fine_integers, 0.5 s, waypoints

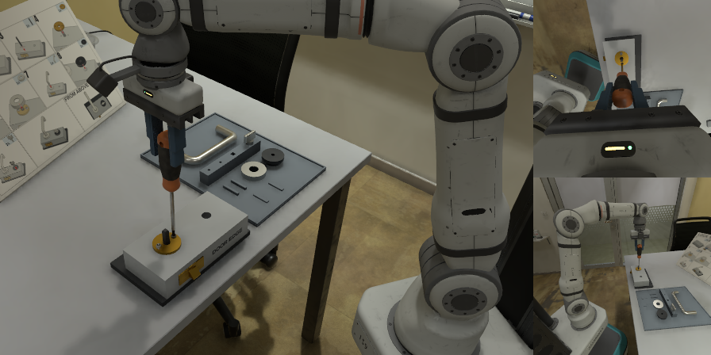R 483 -204 238, 0 0 -100, 54 -84 0, 31. Base. Camera 567 418 691, -28 -73 -62, -95 32 5
48307,-20440,23835,-30126,-8854,-32,3080,0,0,0

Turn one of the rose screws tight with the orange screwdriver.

48325,-20440,24369,-30652,-6804,-24,2141,7,0,-1
